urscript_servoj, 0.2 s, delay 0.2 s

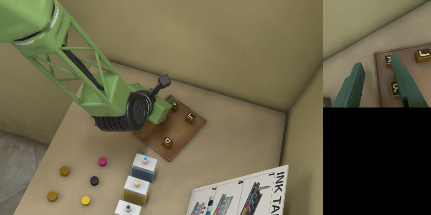R joints -3 46 108 106 38 33, 949 191 69, 48 62 -63, 79 -61 0, 40. Torso joints 583. Camera 845 -410 948, 9 54 -84, 100 -2 9
servoj([-0.0547, 0.7983, 1.8763, 1.8528, 0.6593, 0.5836])
rq_move(156)
set_torso([0.583])

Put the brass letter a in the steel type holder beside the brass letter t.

servoj([-0.0561, 0.8254, 1.8369, 1.8977, 0.6400, 0.5921])
